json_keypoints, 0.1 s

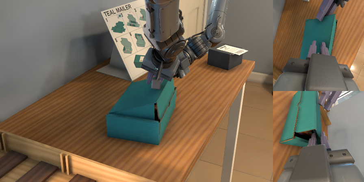R 355 -110 962, 58 77 -28, 39 5 92, 19. L 353 5 1000, 24 -55 -80, -93 9 -34, 18. Base. Camera 220 1016 1457, 17 -89 -43, -98 -18 0
{"right": {"points": [286.1, -202.2, 996.0, 347.8, -111.2, 944.1, 362.9, -109.3, 980.1]}, "left": {"points": [324.0, 71.3, 1095.8, 334.9, 6.7, 993.4, 370.8, 3.2, 1006.7]}, "base": [0.0, 0.0, 0.000]}

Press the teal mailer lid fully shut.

{"right": {"points": [286.7, -201.9, 996.6, 348.5, -110.8, 945.2, 363.5, -109.0, 981.1]}, "left": {"points": [324.0, 71.2, 1095.7, 334.8, 6.6, 993.3, 370.8, 3.1, 1006.6]}, "base": [0.0, 0.2, 0.000]}
